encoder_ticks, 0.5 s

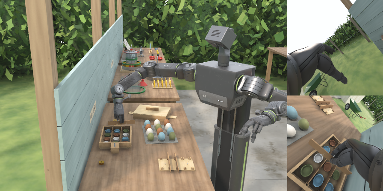R joints 71 82 -90 85 117 -58 -67, 437 -454 116, -10 -11 -99, 52 84 -15, 0, tips 13 31 104, 20 44 105, 5 43 105, -8 35 50, -18 34 45. L joints 125 122 -116 136 61 -36 20, 420 399 322, 57 -5 -82, -81 8 -57, 81, tips 13 11 103, 20 -89 104, 5 -90 105, -8 -34 56, -18 -32 50. Torso joints 785. Base. Camera 1494 976 882, -62 -72 -32, -76 65 0
2851,2981,1026,3018,3382,1391,1284,0,13,31,104,20,44,105,5,43,105,-8,35,50,-18,34,45,3470,3433,730,3598,2745,1640,2276,81,13,11,103,20,-89,104,5,-90,105,-8,-34,56,-18,-32,50,785,0,0,2048

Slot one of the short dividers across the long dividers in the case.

2828,2940,970,2887,3437,1458,1227,0,14,37,102,20,41,105,5,40,104,-8,34,51,-18,34,46,3470,3436,729,3599,2743,1642,2275,81,13,10,103,20,-89,104,6,-90,105,-8,-34,56,-17,-32,51,786,0,0,2048
